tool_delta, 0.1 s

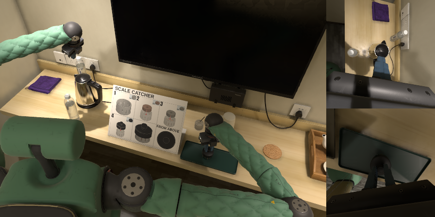R 240 1136 844, 0 100 0, 98 0 21, 18. L -475 805 1205, -28 89 36, 51 -18 84, 0. Base. Camera 1205, 0 70 71, 100 0 0

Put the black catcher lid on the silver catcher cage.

R499500505500500518482 L500500500500500500501 B500500500
